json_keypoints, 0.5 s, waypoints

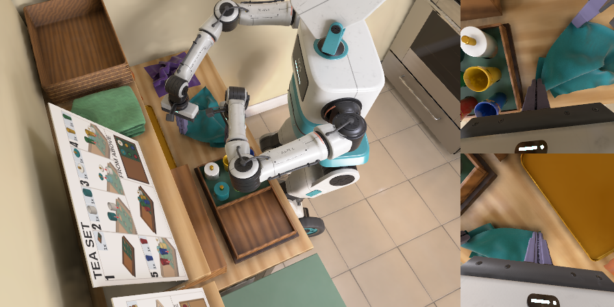R 537 -18 24, 0 0 -100, 89 -47 0, 2. L 366 48 38, 8 3 -100, 35 -94 0, 2. Base. Camera 435 778 1230, -5 -49 -87, -100 6 3
{"right": {"points": [536.8, -17.9, 144.0, 527.3, -12.5, 24.0, 546.6, -22.7, 24.0]}, "left": {"points": [355.9, 44.8, 157.4, 369.5, 37.8, 37.9, 362.0, 58.0, 37.8]}, "base": [0.0, 0.0, 0.000]}

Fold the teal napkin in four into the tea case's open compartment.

{"right": {"points": [537.9, -46.2, 198.2, 533.0, -34.0, 78.4, 551.7, -47.3, 78.5]}, "left": {"points": [376.9, 46.8, 203.7, 389.6, 39.7, 84.0, 381.8, 60.6, 84.1]}, "base": [0.0, 0.0, 0.001]}
